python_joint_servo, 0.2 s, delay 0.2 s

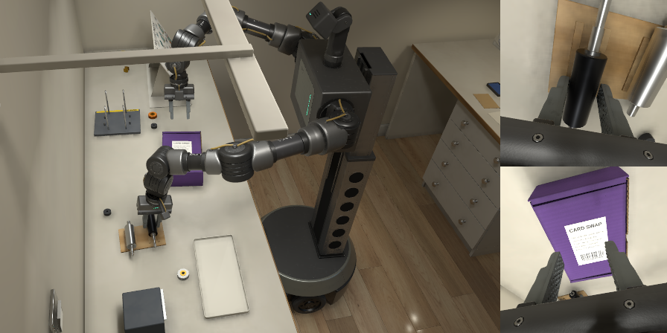R joints 107 16 -102 83 -69 22 72, 587 -74 186, 1 27 -96, -100 3 0, 50. L joints 89 22 -107 48 -68 5 35, 704 324 27, 17 2 -98, 98 12 17, 34. Torso joints 704. Base. Camera 611 1418 1341, -15 -71 -69, -99 14 7
right.servo_j([1.861, 0.283, -1.785, 1.443, -1.200, 0.390, 1.261])
right.gripper.move(0.050)
left.servo_j([1.555, 0.390, -1.859, 0.830, -1.194, 0.088, 0.607])
left.gripper.move(0.034)
torso.move(0.704)
base.move(0.000, 0.000, 0.000)

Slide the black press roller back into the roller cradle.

left.servo_j([1.558, 0.397, -1.858, 0.835, -1.198, 0.088, 0.606])
left.gripper.move(0.027)
